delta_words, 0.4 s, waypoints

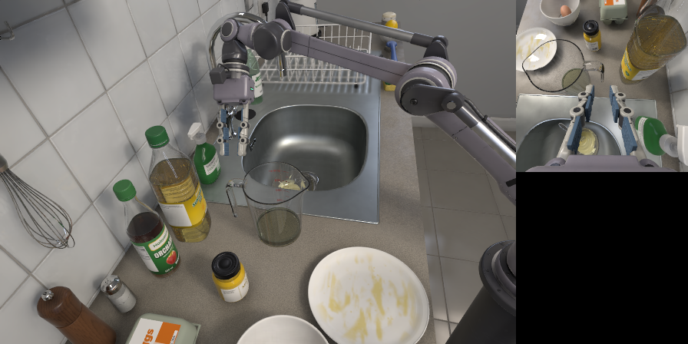R -103 400 546, -11 76 -63, -97 6 24, 26. Camera 1479, -8 65 75, 99 12 0

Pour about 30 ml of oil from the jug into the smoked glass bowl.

R left 6 down 37 near 27
